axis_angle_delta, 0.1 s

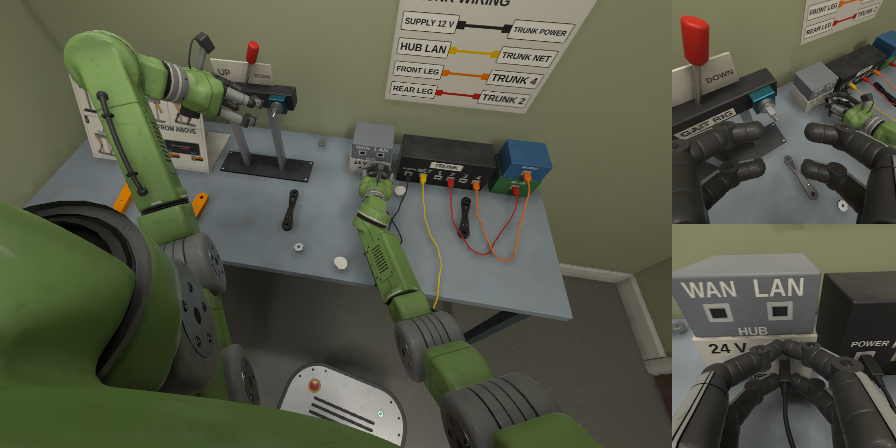R 722 119 819, 93 15 -33, 16 -99 0, 0, tips 18 -6 146, 18 5 146, -18 12 146, -18 -11 147. L 545 389 1105, 71 -30 -64, -39 -92 0, 32, tips 18 24 130, 18 -24 131, -18 -24 131, -18 23 131. Base. Camera 99 26 1490, 50 19 -84, 35 -94 0

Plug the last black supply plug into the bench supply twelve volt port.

right position: 0.1 0.0 0.0; thumb: 0.0 2.7 -1.8; index: 0.0 -3.7 -2.9; middle: 0.0 -4.2 -2.9; ring: 0.0 4.2 -3.0
left position: 0.0 0.0 0.0; gripper: 3.2; thumb: 0.0 0.0 0.0; index: 0.0 0.0 0.0; middle: 0.0 0.0 0.0; ring: 0.0 0.0 0.0
